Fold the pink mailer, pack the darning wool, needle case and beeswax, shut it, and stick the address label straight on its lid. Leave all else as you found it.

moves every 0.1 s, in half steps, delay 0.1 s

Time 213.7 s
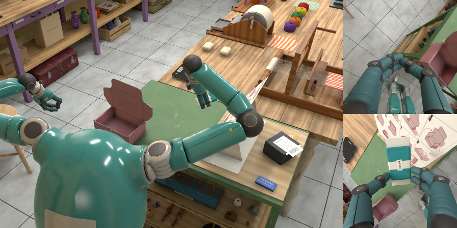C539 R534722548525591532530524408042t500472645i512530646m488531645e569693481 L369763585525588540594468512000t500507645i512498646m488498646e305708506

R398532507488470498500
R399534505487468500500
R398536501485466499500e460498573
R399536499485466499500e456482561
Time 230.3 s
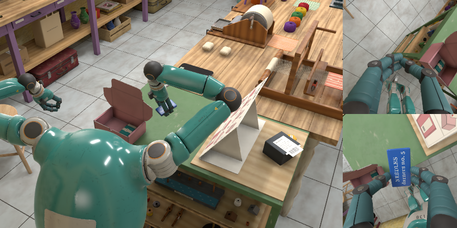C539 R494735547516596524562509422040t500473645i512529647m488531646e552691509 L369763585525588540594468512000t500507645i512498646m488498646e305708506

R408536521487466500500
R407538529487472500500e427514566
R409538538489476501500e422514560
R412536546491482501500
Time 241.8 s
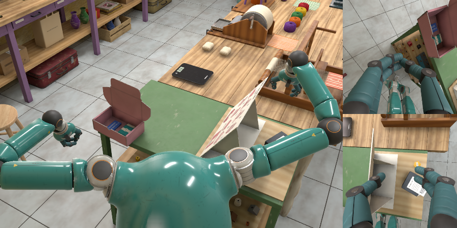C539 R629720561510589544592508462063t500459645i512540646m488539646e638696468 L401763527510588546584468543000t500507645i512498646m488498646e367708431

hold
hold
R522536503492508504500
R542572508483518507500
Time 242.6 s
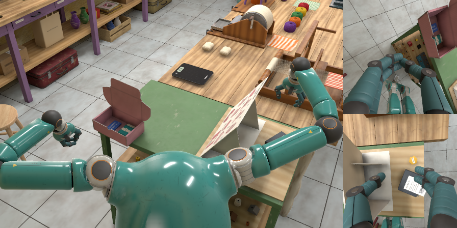C539 R642741563510596526583506445063t500459645i512540646m488539646e638700474 L401763527510588546584468543000t500507645i512498646m488498646e367708431

R552586509483522507500
R552586509483522507500
R552586509481520506500
R547580510481518506500
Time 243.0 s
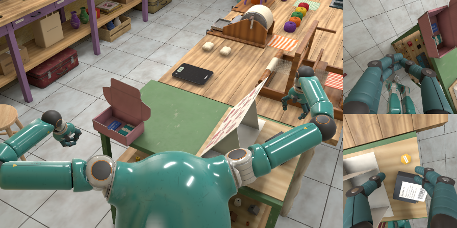C539 R651758564508599513574503433063t500459645i512540646m488539646e636706484 L400763527510588546584468543000t500507645i512498646m488498646e367708431

R530550506489512502500
hold
R501498498
hold
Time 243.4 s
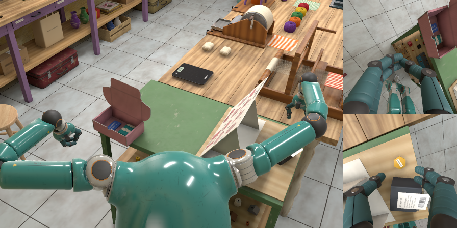C539 R657766565506600506570500428063t500459645i512540646m488539646e634709489 L401763527510588546584468543000t500507645i512498646m488498646e367708431

hold
hold
R501536504
R502572507
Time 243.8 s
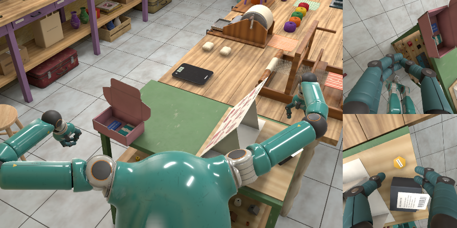C539 R657767565507600506570500428063t500459645i512540646m488539646e634710489 L400763527510588546584468543000t500507645i512498646m488498646e367708431

R500588506e498522512
R500580506
R499566504
R502556501
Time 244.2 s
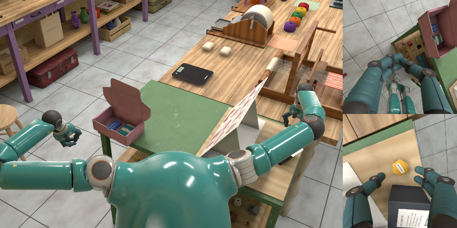C539 R657785566506600506570500428063t500459645i512540646m488539646e634715492 L400763527510588546584468543000t500507645i512498646m488498646e367708431

R502550501
R500546500
R500526500
R500508500500502500500
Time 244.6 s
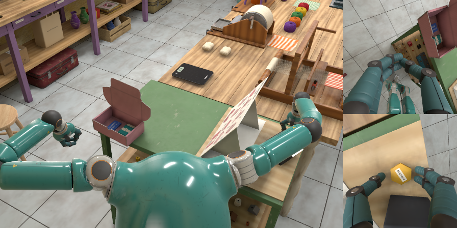C539 R657794566507600506570500428063t500459645i512540646m488539646e633718493 L400763527510588546584468543000t500507645i512498646m488498646e367708431

Rm500501501
hold
Rt500504500i500496500m500496501
Rt500505500i500495500m500495501
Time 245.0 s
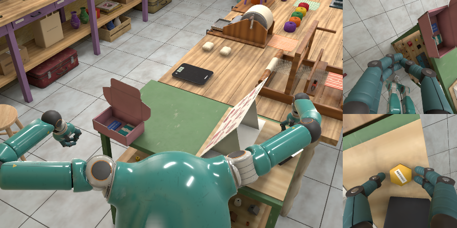C539 R657794566507600505569499428062t500460645i512539646m488539646e633719493 L400763527510588546584467543000t500507645i512498646m488498646e367708431

Rt500505500
Rt500505500i500495500m500495500
R497506501t500505500i500495500
Rt500505500i500495500m500495500
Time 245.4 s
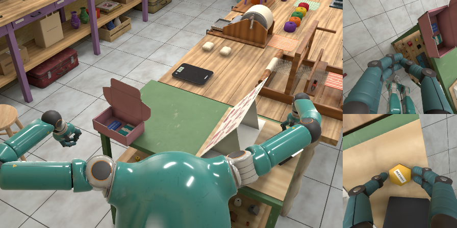C539 R657794566507600505569499428052t500466645i512533646m488537646e633719493 L400763527510588546584468543000t500507645i512498646m488498646e367708431

Rt500505500i500495500m500500501
Rt500505500i500495500
Rt500501500i500500501
Rt500504499i500497500m500495500
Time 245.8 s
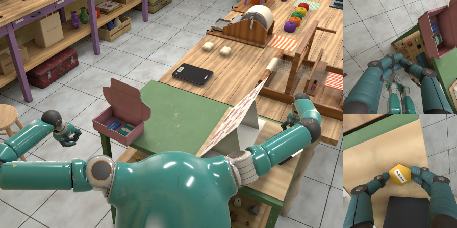C539 R657794566507600505569499428047t500470646i512531647m488538646e633719493 L400763527510588546584467543000t500507645i512498646m488498646e367708431

Rt500509497i500492498m500490499
Rt500513496i500489497m500488498
Rt500511497
Rt500512497i500486497
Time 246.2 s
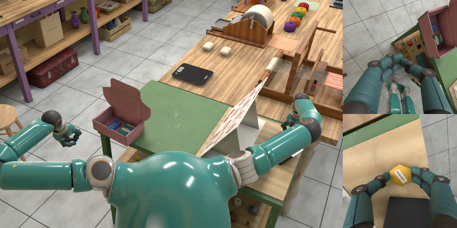C539 R657795566507600505569499428042t500472644i512531646m488532645e633719493 L400763527510588546584468543000t500507645i512498646m488498646e367708431

Rm500494500
hold
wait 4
R497460501
R497416501
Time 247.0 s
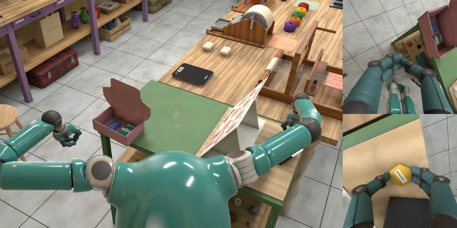C539 R657792566507600505569499428042t500472645i512530646m488532646e633718493 L400763527510588546584468543000t500507645i512498646m488498646e367708431

R501390498502500501500
R499392497
R496392494504498499500
R490394492508498496500
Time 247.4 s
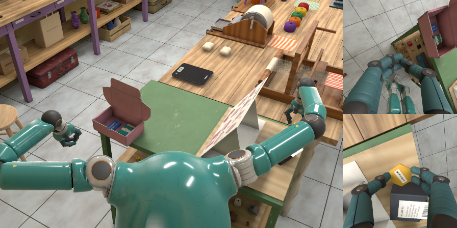C539 R656768566507599508570501428042t500472645i512530646m488532646e634709489 L400763527510588546584468543000t500507645i512498646m488498646e367708430

R486396485511498493500
R481396481514498490500
R476398477517498489500
R474400476518498489500
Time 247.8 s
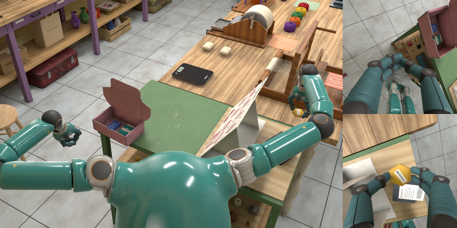C539 R652746562514597518571503429042t500472645i512530646m488532646e637702478 L400763527510588546584468543000t500507645i512498646m488498646e367708431

R473402474521496488500
R473402474521496488500
R473400474519496488500
R476408477518498489500
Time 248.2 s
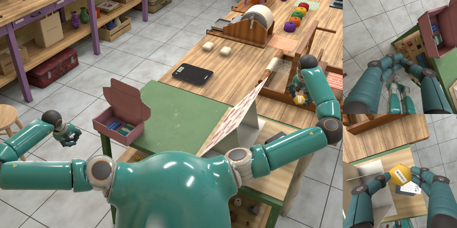C539 R646721557523591535573507432042t500472645i512530646m488532646e638697468 L400763527510588546584468543000t500507645i512498646m488498646e367708431

R484444486511498493500
R496482494
R499500502500500500500
hold
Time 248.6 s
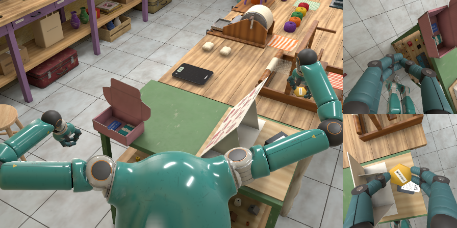C539 R645717556525589538574508433042t500472645i512530646m488532646e638696466 L401763527510588546584468543000t500507645i512498646m488498646e367708431

hold
hold
hold
R500502500
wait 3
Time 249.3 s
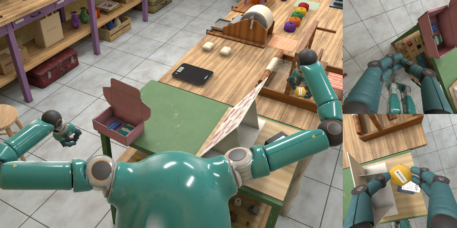C539 R645717556525589538574508433042t500472645i512530646m488532646e638696466 L400763527510588546584468543000t500507645i512498646m488498646e367708431

B500501499
B501504497
R498500499 B503509494
B504513491
B505517488
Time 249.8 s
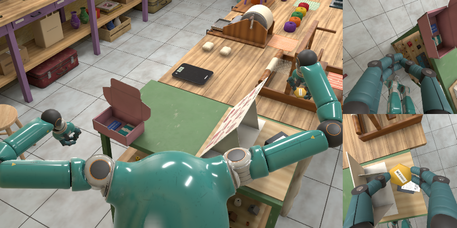C539 R644717554525589538573508432042t500472645i512530646m488532646e635696464 L399763530511588546585468542000t500507645i512498646m488498646e364708434

B507521486
B508525483
B509528481
B509530479
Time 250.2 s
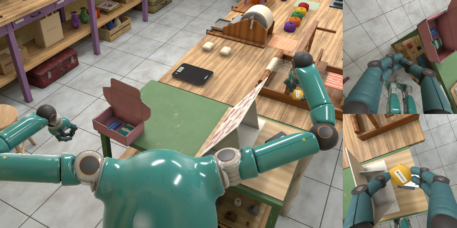C539 R639717550527589536569508428042t500472645i512530646m488532646e626696460 L393763537513588545587468538000t500507645i512498646m488498646e353708443

B510533477
B511535475
B512536474
B513537474
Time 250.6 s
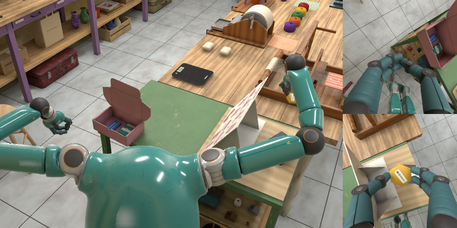C539 R632717543530589534564508423042t500472645i512530646m488532646e613696455 L386763549517588544589468531000t500507645i512498646m488498646e339708458

B513538474
B512538473
B512537473
B511536475
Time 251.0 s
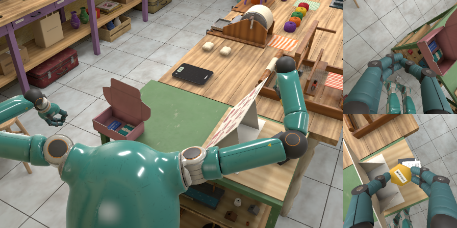C539 R623717537532589532557508419042t500472645i512530646m488532646e597696451 L379763563520588543592468524000t500507645i512498646m488498646e325708475

B511534476
B511532477
B510530479
B508527481
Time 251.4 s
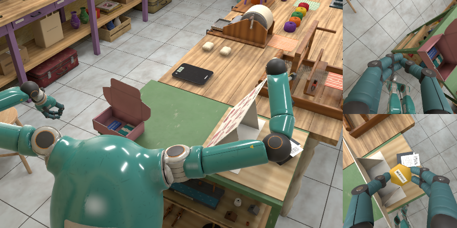C539 R615717532535589529551508414042t500472645i512530646m488532646e584696448 L373763576523588541593468517000t500507645i512498646m488498646e314708491

Rt500511498m500494499 B507524483
B506520486
B505516489
B504512492
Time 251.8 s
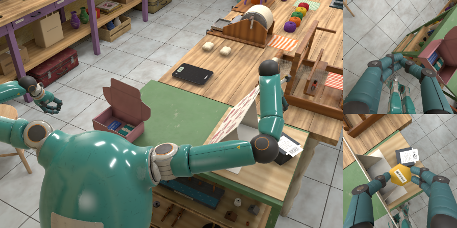C539 R611717529536589528548508413042t500472645i512530646m488532646e575696446 L370763582525588540594467513000t500507645i512498646m488498646e307708502

B503508495
hold
hold
hold
